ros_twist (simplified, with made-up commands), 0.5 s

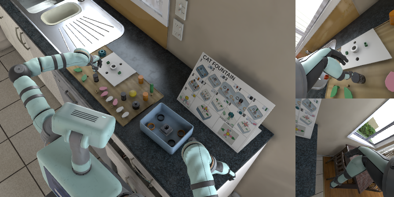R 365 -361 285, 0 0 -100, 64 -77 0, 81, tips 13 -10 103, 18 89 104, 3 90 105. L 501 488 90, 1 -1 -100, -91 -41 0, 30, tips 13 -18 104, 20 -60 105, 5 -61 105. Base. Camera -83 -455 1269, 43 41 -80, 69 -72 0

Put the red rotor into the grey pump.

right_twist: {linear: {x: 0.000, y: 0.001, z: 0.000}, angular: {x: 0.00, y: 0.00, z: 0.00}}
right_gripper: {position: 0.081}
right_thumb: {thumb_x: 0.000, thumb_y: 0.000, thumb_z: 0.000}
right_index: {index_x: 0.000, index_y: 0.000, index_z: 0.000}
right_middle: {middle_x: 0.000, middle_y: 0.000, middle_z: 0.000}
left_twist: {linear: {x: -0.001, y: 0.244, z: -0.010}, angular: {x: 0.01, y: 0.00, z: 0.50}}
left_gripper: {position: 0.030}
left_thumb: {thumb_x: 0.000, thumb_y: 0.000, thumb_z: 0.000}
left_index: {index_x: 0.000, index_y: 0.000, index_z: 0.000}
left_middle: {middle_x: 0.000, middle_y: 0.000, middle_z: 0.000}
cmd_vel: {linear: {x: 0.000, y: 0.000}, angular: {z: 0.000}}
